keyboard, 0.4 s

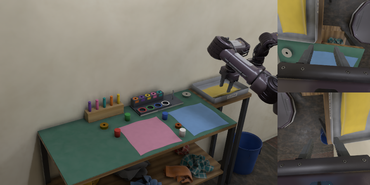R 723 906 1827, -7 99 12, -51 -14 85, 53. L 541 905 1719, -7 99 12, 50 14 -86, 52. Base. Camera 1038, 2 49 87, 100 -4 0

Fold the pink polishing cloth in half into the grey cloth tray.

R> d3 r8 s17 k6 l3 L> d3 r9 s16 k6 l4
